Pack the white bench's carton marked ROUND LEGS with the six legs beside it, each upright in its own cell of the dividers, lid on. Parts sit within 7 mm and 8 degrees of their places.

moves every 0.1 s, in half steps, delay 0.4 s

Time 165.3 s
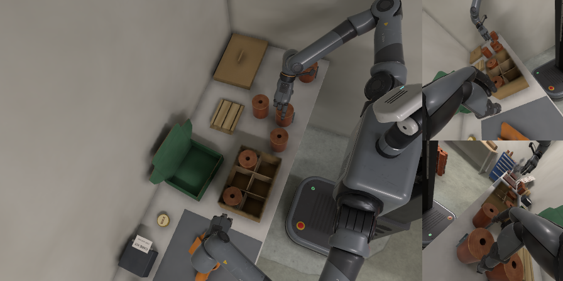C567 R535834421499600498461498408068t517489622i529604624m506544575r487540566e617741458 L469806285500600500478500403026t516475624i525432625m506432625r487460567e536759218

R500522500
R500516500
R500508500
hold
hold
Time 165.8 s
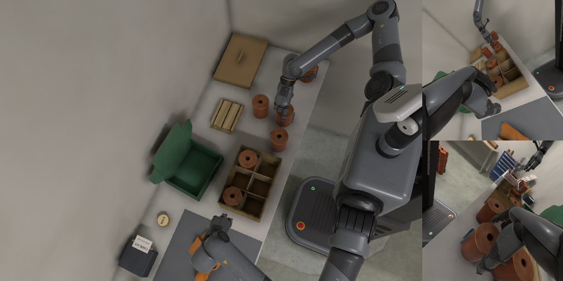C567 R535841422499600498461498408069t517489622i529604624m506544575r487540566e615745459 L469806285500600500478500403026t516475624i525432625m506432625r487460567e536759218

Rt500508502i500498501
Rt500510502i499495501
Rt500509501
Rt500505500i499495500
Rt500503500i499496500
Rt500504500i500496500
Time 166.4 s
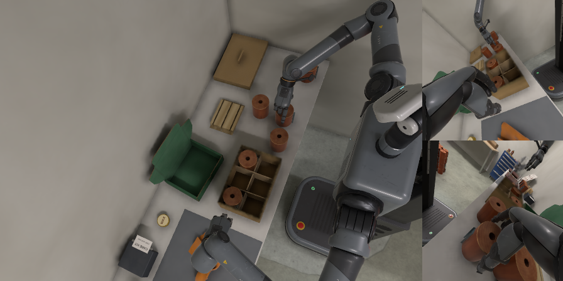C567 R535842422499600498461498408062t517494624i529602625m506544575r487540566e615746459 L469806285500600500478500403026t516475624i525432625m506432625r487460567e536759218

Rt500505500i500496500
Ri500499500
Ri500497500
Rt500510500i499489501m500500498r500500498
Rt501518500i499481501m500500497r500500497
R500500500t501520500i499479501
Rt502522499i499478500m500500497r500500497
Rm500500497r500500497
Rm500500497
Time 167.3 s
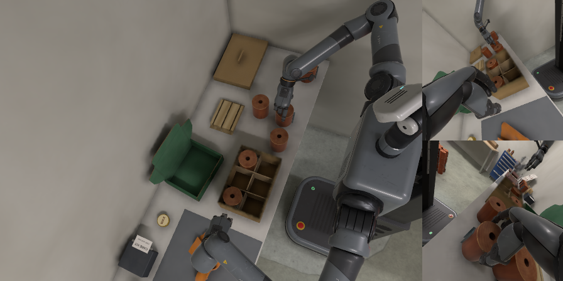C567 R535842422499600498461498408049t516503623i528593625m506544573r487540565e615746459 L469806285500600500478500403026t516475624i525432625m506432625r487460567e536759218

Rm500500497r500500497
hold
Rm500500497r500501497
hold
R501494499t504522500i498480500m500500497
